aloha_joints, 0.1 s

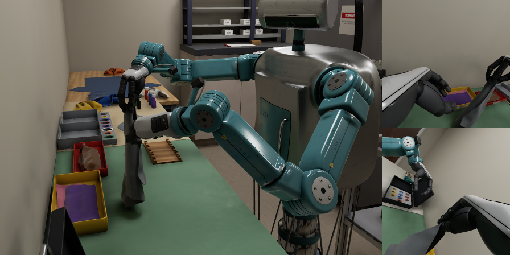R joints 87 31 -63 94 73 -51 10, 582 -13 318, 26 33 -91, 56 71 42, 0, tips 14 43 125, 25 49 125, 4 48 126. L joints 49 32 -12 103 69 -75 49, 562 160 290, -1 -82 -57, -100 1 0, 25, tips 15 -27 125, 21 -67 125, 4 -67 125. Torso joints 321. Base. Camera 701 1020 589, -27 -91 -31, -96 28 0
[0.853, 0.557, -0.206, 1.793, 1.207, -1.310, 0.863, 0.26, 0.015, -0.027, 0.125, 0.021, -0.067, 0.125, 0.004, -0.067, 0.125, 1.523, 0.536, -1.106, 1.647, 1.279, -0.891, 0.183, 0.00, 0.014, 0.043, 0.125, 0.025, 0.049, 0.125, 0.004, 0.048, 0.126, 0.321, 0.000, 0.000, 0.000]

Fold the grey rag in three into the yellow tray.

[0.819, 0.555, -0.204, 1.794, 1.201, -1.288, 0.842, 0.25, 0.015, -0.027, 0.125, 0.021, -0.067, 0.125, 0.004, -0.067, 0.125, 1.487, 0.547, -1.115, 1.667, 1.251, -0.866, 0.188, 0.00, 0.017, 0.064, 0.116, 0.020, 0.036, 0.120, 0.005, 0.039, 0.121, 0.321, 0.000, 0.000, 0.000]
